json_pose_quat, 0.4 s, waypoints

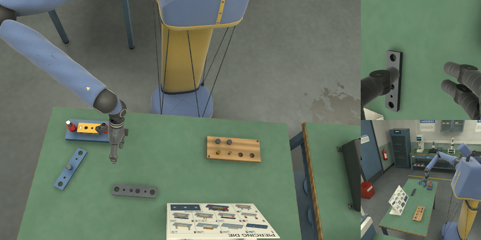R 635 -473 136, 38 -16 -91, -90 17 -40, 65, tips 0 -44 176, 15 43 178, -15 43 178. Base. Camera 1015 -319 1323, -39 13 -91, 15 99 7
{"arm": {"position": [0.635, -0.473, 0.136], "rotation": [0.097, -0.617, 0.759, -0.186], "gripper": 0.065, "thumb": [0.000, -0.044, 0.176], "index": [0.015, 0.043, 0.178], "middle": [-0.015, 0.043, 0.178]}, "base": [0.000, 0.000, 0.000]}

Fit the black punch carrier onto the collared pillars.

{"arm": {"position": [0.777, -0.423, 0.085], "rotation": [0.013, -0.624, 0.781, -0.021], "gripper": 0.066}}
